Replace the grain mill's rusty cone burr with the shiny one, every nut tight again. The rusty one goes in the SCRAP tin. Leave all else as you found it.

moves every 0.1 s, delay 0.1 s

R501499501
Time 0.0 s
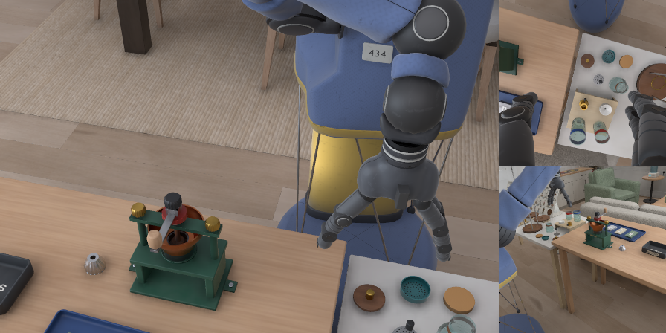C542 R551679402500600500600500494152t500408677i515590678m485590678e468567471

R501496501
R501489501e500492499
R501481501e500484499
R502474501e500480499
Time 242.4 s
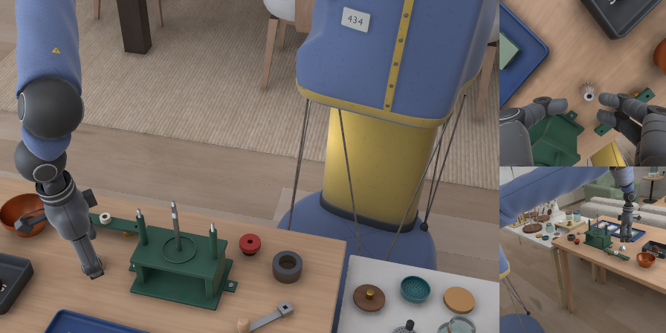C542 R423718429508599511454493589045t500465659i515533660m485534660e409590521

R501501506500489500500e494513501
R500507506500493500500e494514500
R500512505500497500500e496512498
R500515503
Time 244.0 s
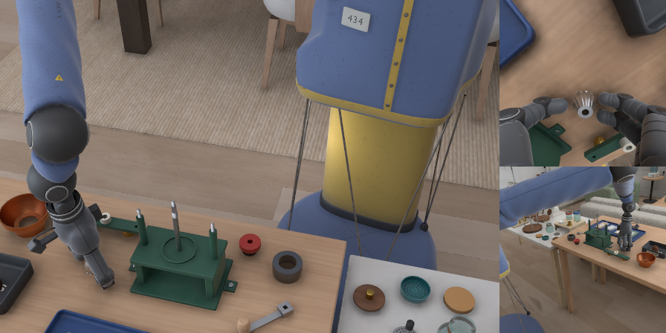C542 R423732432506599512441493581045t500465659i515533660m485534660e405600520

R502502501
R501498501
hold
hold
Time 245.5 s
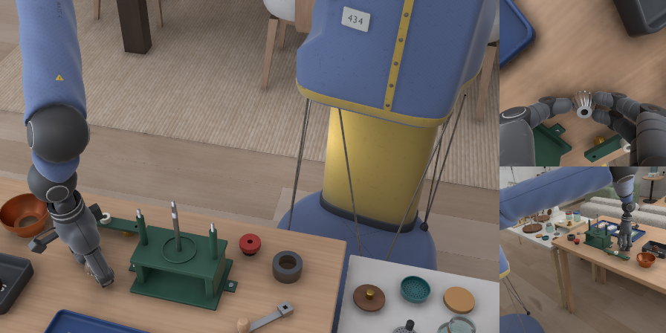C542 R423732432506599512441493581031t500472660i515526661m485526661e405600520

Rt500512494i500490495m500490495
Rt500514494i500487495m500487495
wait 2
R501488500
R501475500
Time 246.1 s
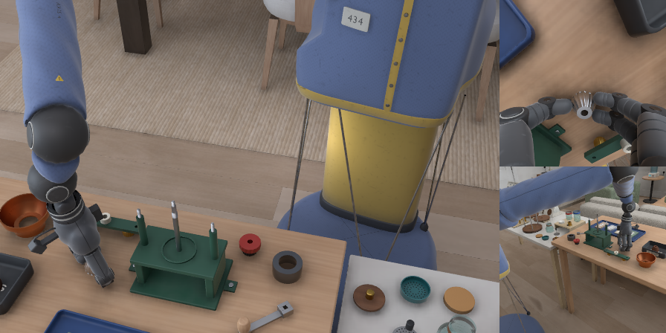C542 R423732432506599512441493581031t500472659i515525660m485526660e405599521

R501463500
R501456501
R502453501
R502454501e508477503
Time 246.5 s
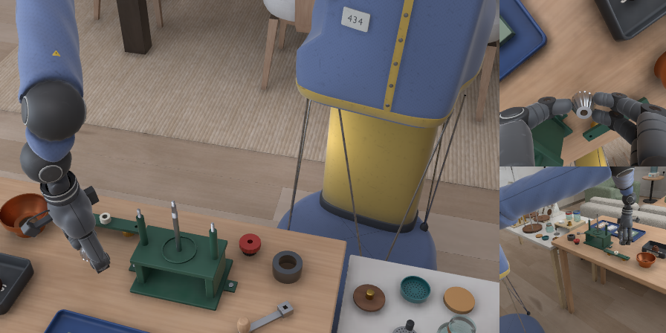C542 R423716432506599512441494581031t500472659i515525660m485526660e406591525

R501454500
R501455499
R504463500
R507471500
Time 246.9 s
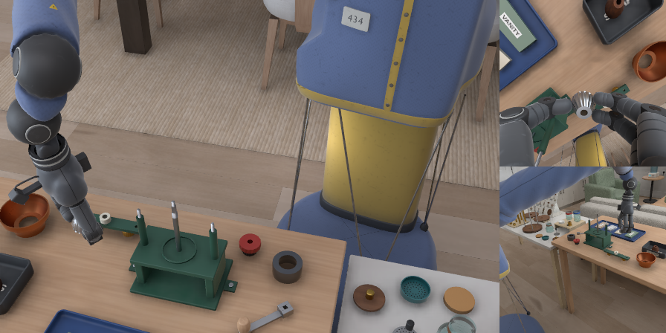C542 R423697432506599512441494581031t500472659i515525660m485526660e409581528

R509478499501505500500e507491497
R513481498501510500500e509487497
R520480498500514500500e510483498
R526477497500516501500e508487499
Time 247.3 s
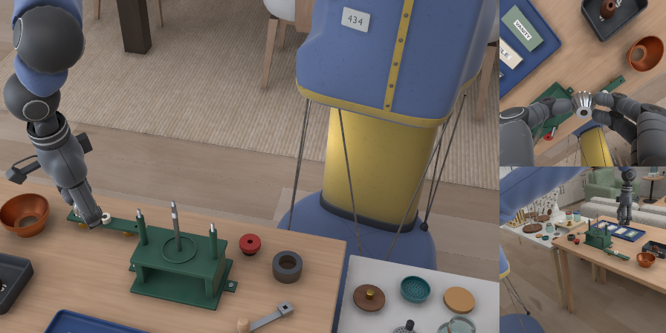C542 R427688431507599512450493586031t500472659i515525660m485526660e413575528

R530477497500518500500e504495499
R530479496500518500500e503497498
R530479497500518500500e508488498
R532480497500518499500e510486499
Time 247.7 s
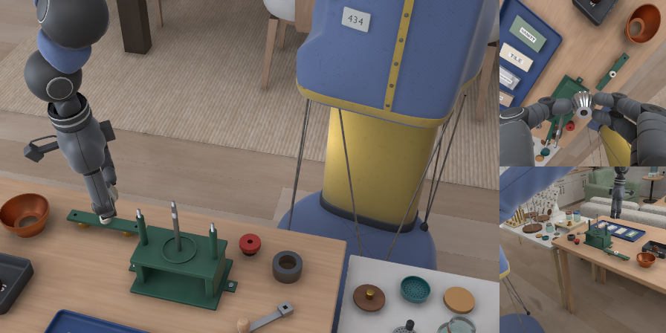C542 R440680429509599509474493596031t500472659i515525660m485526660e415570528

R534481496500518499500e506493498
R534484496500518500500e502500496
R533488495500519500500e500503495
R533492496500518499500e500505494
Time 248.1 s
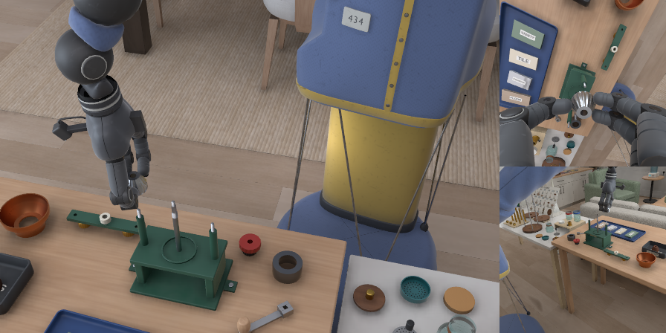C542 R452673428511599507498494600031t500472659i515525660m485526660e418567528

R530496497500515499500
R524499498500511499500
R515506499500507499500
R507511499
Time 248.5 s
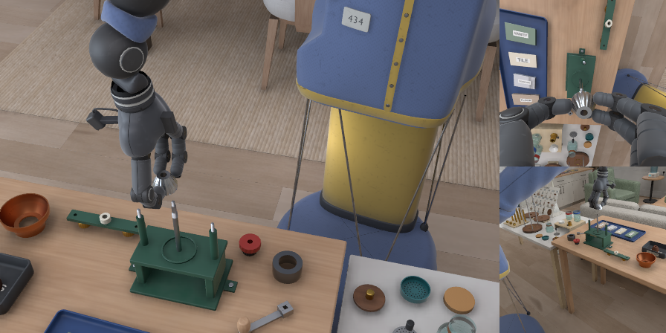C542 R465672426513599504522493597031t500472659i515525660m485526660e417570525

R503513500
R501512501500500500500
R501506501
hold
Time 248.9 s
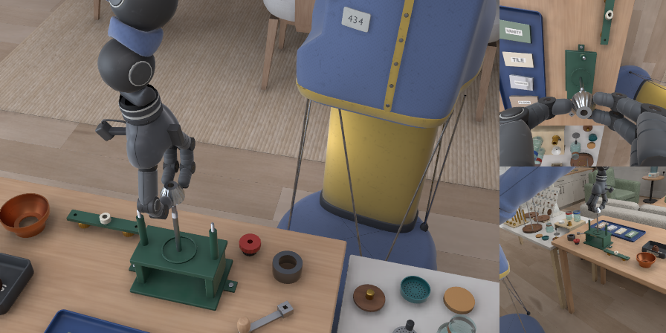C542 R466678426514599504524493597031t500472659i515525660m485526660e416573524

hold
hold
hold
hold
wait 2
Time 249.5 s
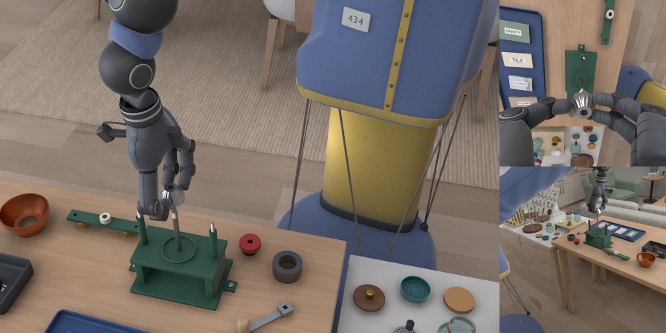C542 R466678426514599504524493597031t500472659i515525660m485526660e416573524

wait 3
R502500501
R502502502
R501503502
R501503501
R502503500
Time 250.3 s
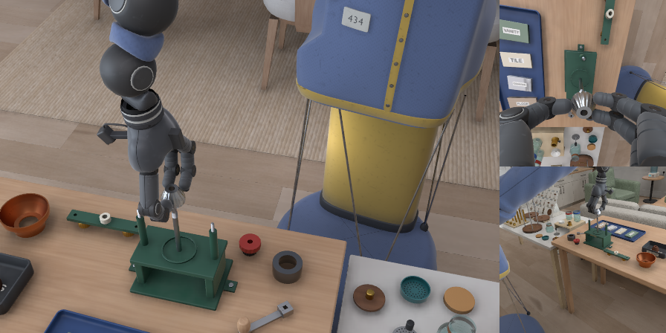C542 R466680426514599504524493597031t500472659i515525660m485526660e415574524

R502503500
R501503500
R501503501
R501503501
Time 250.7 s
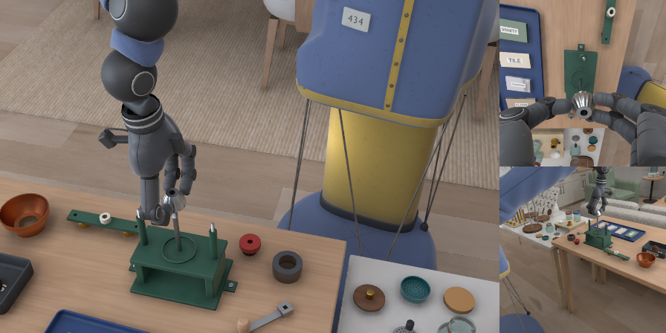C542 R466682426514599504524493597031t500472659i515525660m485526660e415575524

R501503501
R501503500
R502503500e500501498
R502503501
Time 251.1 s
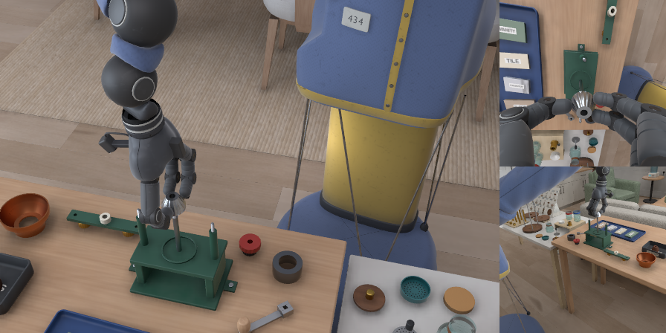C542 R466684426514599504524493597031t500472659i515525660m485526660e415576523

R501503501
R501504501
R501504500
R501503500
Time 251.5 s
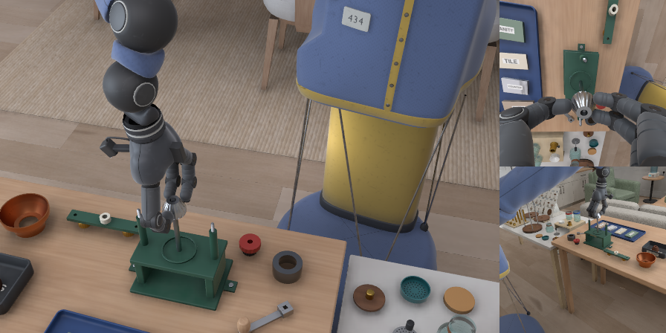C542 R466687426514599504524493597031t500472659i515525660m485526660e414577523

R502503501
R502501501
hold
hold
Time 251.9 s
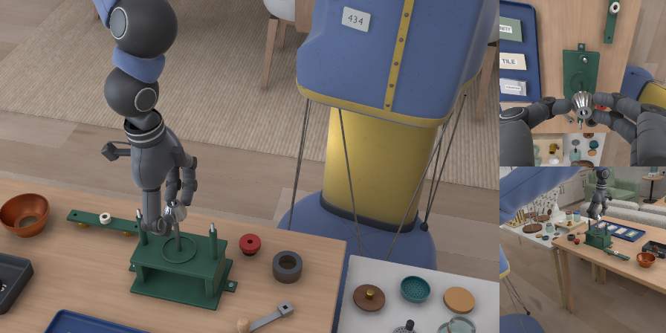C542 R466688426514599504524493597031t500472659i515525660m485526660e414578523

R501499501499500498500
R500500501499500495500t500513494i500490496m500489494
R500502501498500492500t500511495i500491497m500490495
R500502501498501491500t500510495i500492497
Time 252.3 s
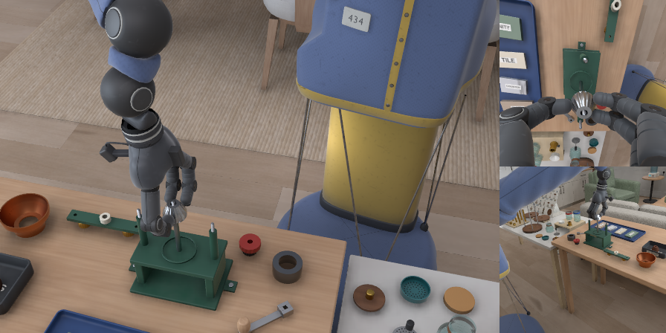C542 R466689426517599503523493597031t500472659i515525660m485526660e412579524

R500501501498501492500t500509496m500491496
R500501500498500494500i500493497m500492496
R501500500t500508496i500494498
hold
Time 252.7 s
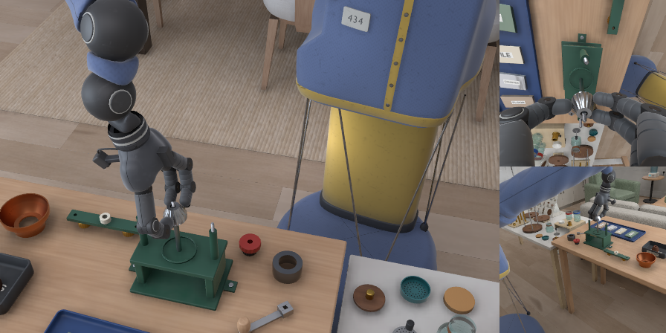C542 R466690426528596500523493597031t500472659i515525660m485526661e406586529

Rt500508497
R501497500500500499500
hold
R501498501t500507497m500492496
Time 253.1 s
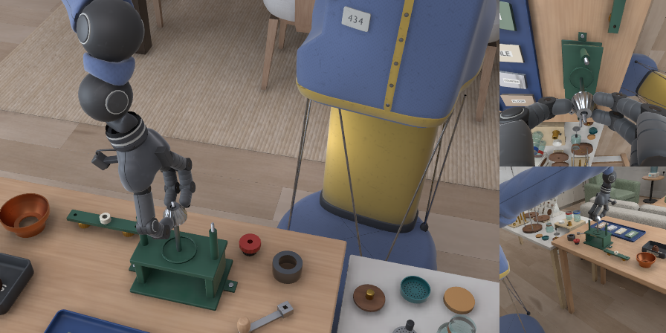C542 R466690426529596500523493597031t500472659i515525660m485526661e406586530

R501499501
R501503500e501504499
R501511500e501512499
R501518500e500521499
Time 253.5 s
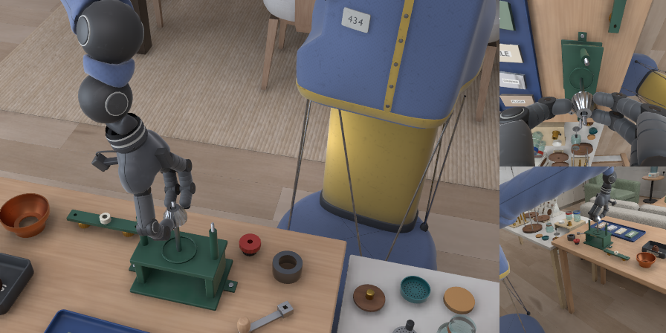C542 R466693426529596500523493597031t500472659i515525660m485526660e406588530

R501524500e499526499
R501525501e498527499
R501521501e498525499
R502517500e499522499
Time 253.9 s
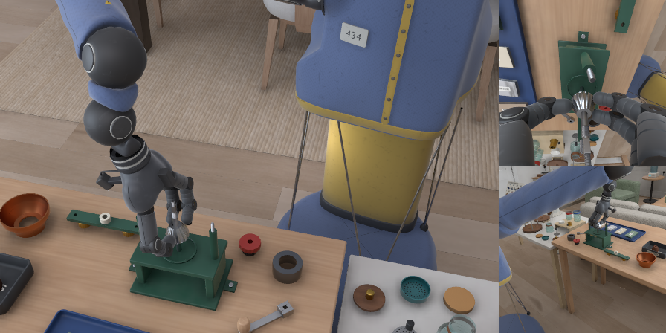C542 R466704426529596500523493597031t500472659i515525660m485526661e406598530

R502517500e500521499
R501516501e500520500
R501510501e501517501
hold
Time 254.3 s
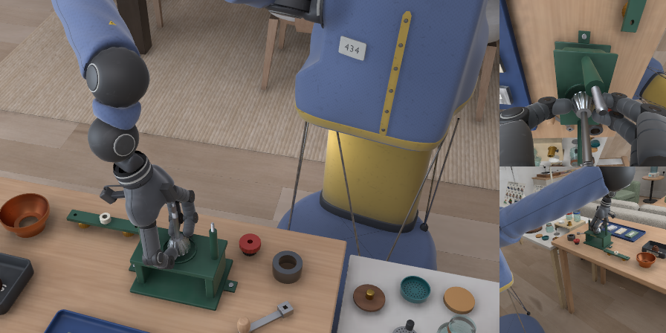C542 R466710426529596500523493597031t500472659i515525660m485526660e406604530

hold
hold
R501500500
hold
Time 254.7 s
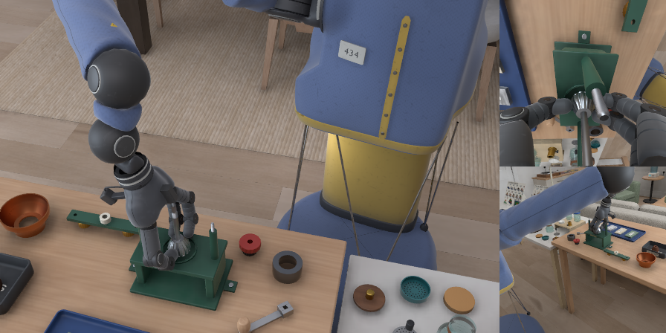C542 R466711426529596500523493597031t500472659i515525660m485526660e406606530

Rt500504498i500497499m500495498
Rt500501500i500499500m500499500
Rt500499500i500501500m500501500
Rt500497500i500503500m500503500
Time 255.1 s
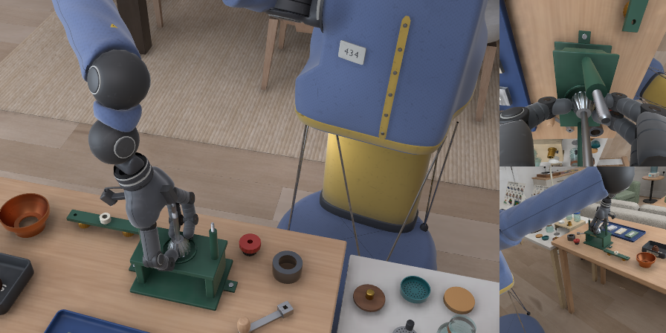C542 R466711426529596500523493597031t500472659i515525661m485526661e406606530

Rt500495500i500504500m500505500
Rt500495500i500506500m500506500
Rm500504500
hold
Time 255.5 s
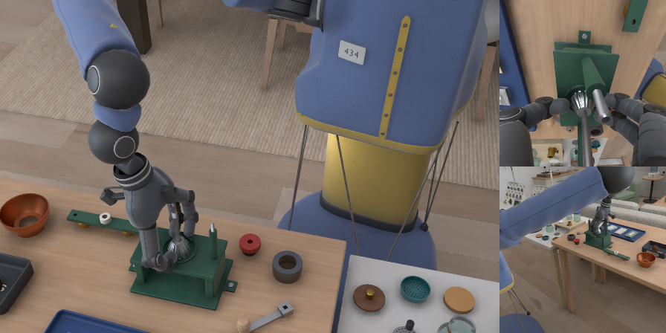C542 R466711426529596500523493597041t500467659i515530661m485531661e406606530

hold
R502500501
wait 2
Ri500501500
R501497501e499499499
R501491500e499494499
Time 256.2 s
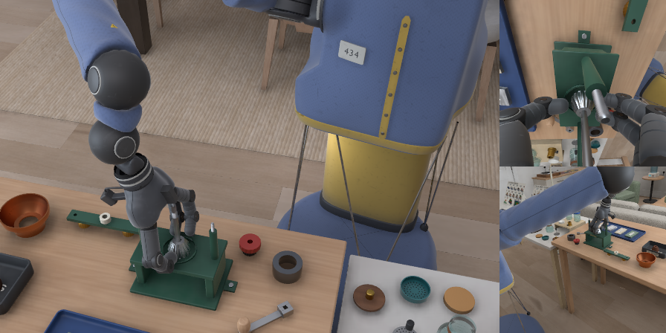C542 R466711426529596500523493597043t500466659i515531660m485532661e406606530

R501483500e499487499
R501477501e500482499
R501472501e500479500
R501474501e500480499
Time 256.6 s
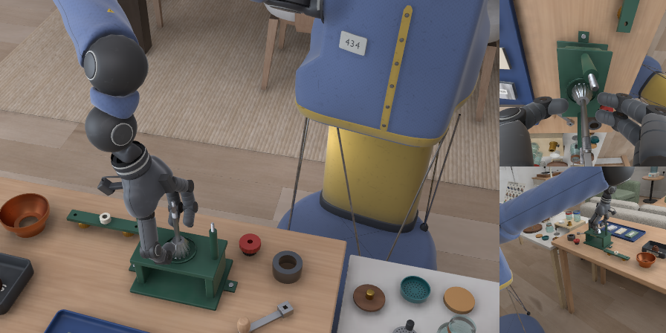C542 R466702426529596500523493597043t500466659i515532660m485532661e406598530

R501476500e500480499
R501478500e500481498
R502478500e500481498
R502478501e500481499
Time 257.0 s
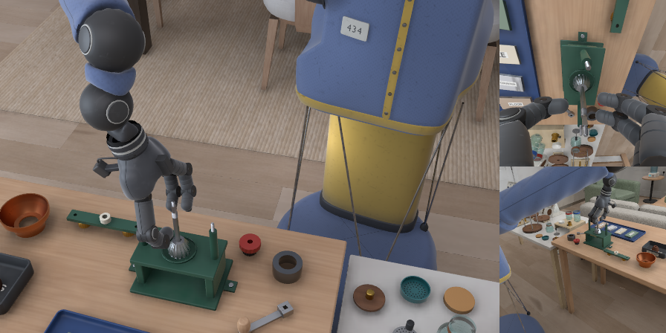C542 R466693426529596500523493597043t500466659i515532660m485532661e406591530

R501480501e499483499
R501479501e499482499
R501477500e500481499
R501480500e500483498
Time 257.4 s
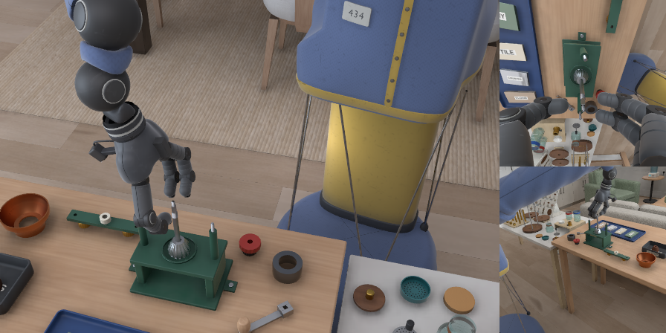C542 R466683426529596500523493597043t500466659i515532660m485532661e407579530

R502480501e499483498
R502482501e499483498
R501487501e499487498
R501494501
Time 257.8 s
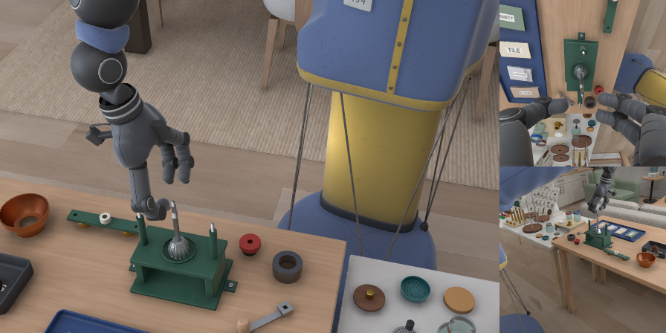C542 R466676426529596500523493597043t500466659i515532660m485532661e406572530

hold
hold
hold
hold
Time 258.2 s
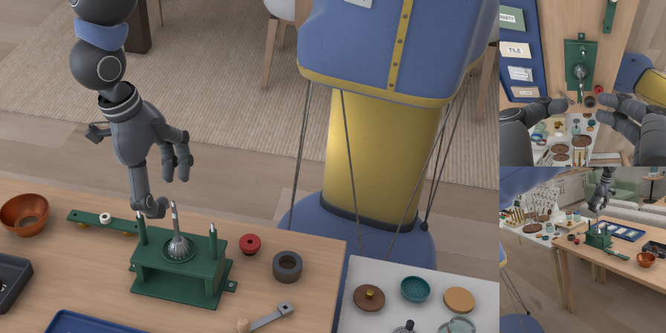C542 R466676426529596500523493597043t500466659i515532660m485532661e406571530

hold
Rt500494507i500507507m500507506
Rt500477517i500525517m500525516
Rt500457519i500545519m500545518
Rt500456512i500549511m500550511
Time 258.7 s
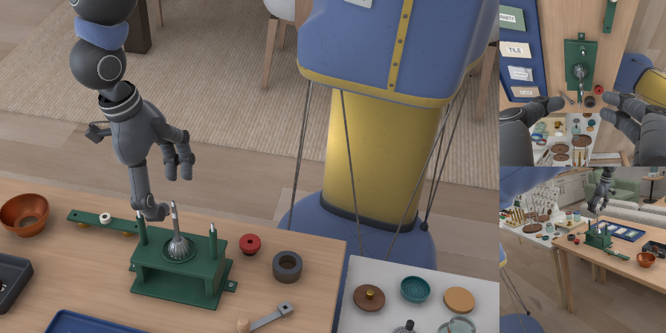C542 R466676426529596500523493597088t500445675i515556676m485555676e406571530

Rt500464501i500534502
Rt500481497i500516498m500516498
Ri500505499
Rt500497499
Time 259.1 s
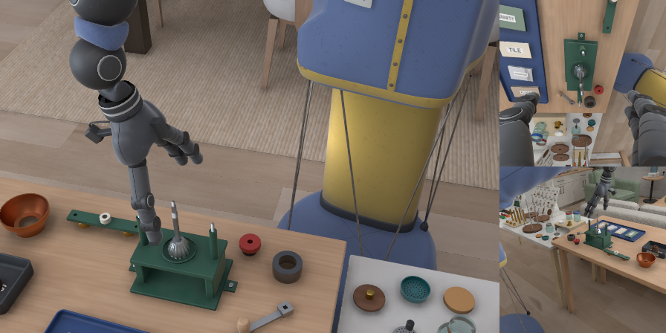C542 R466676426529596500523493597152t500409677i515590678m485590678e406571530

R502497500t500505500i500496500m500496500
R502490500t500513500i500488500m500488500
R504483501500500501500m500488500
R512485502500502502500t500510499i500490499m500489499
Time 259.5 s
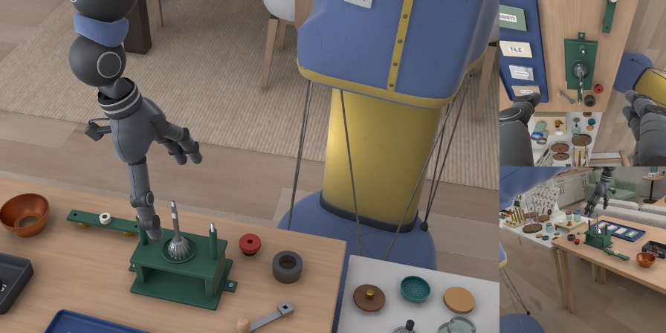C542 R466673426529596500523494597137t500420677i515580679m485579678e407570530

R521492502500504503500t500506500i500490500m500489500
R528497502500505505500t500506500i500489500m500488500
R532499502501505505500t500506500i500488500m500488500
R534500502501505505500t500506500i500489500m500488500e511493484
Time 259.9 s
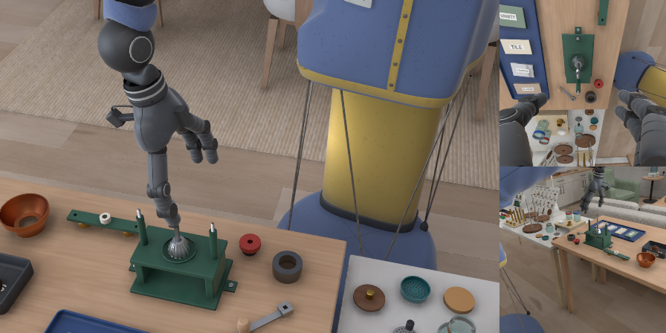C542 R475671427524597498529495596120t500427677i515569678m485568678e409568528

R534500502500506505500t500507500i500489500m500488500e513492483
R533501503501506505500t500507500i500488500m500488500
R532502503501506505500t500508500i500488500m500488500
R533505502501506505500t500509500i500488500m500489500
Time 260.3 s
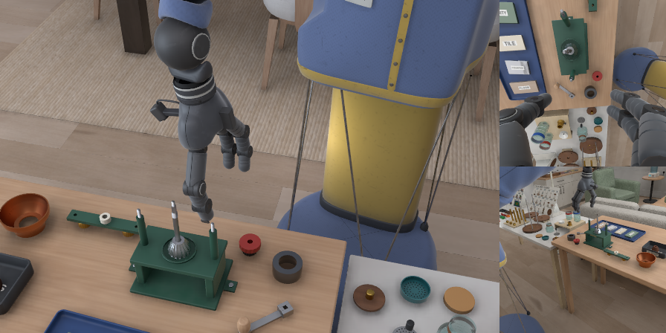C542 R490672428515599497539496592095t500436677i515554678m485552678e417564518

R533507503501506505500t500509500i500495500m500495500
R531510503501506505500t500510500i500495500m500496500e518497476
R530511503501506505500t500509500i500496500e520497475
R530513502501506505500t500510500e521500473
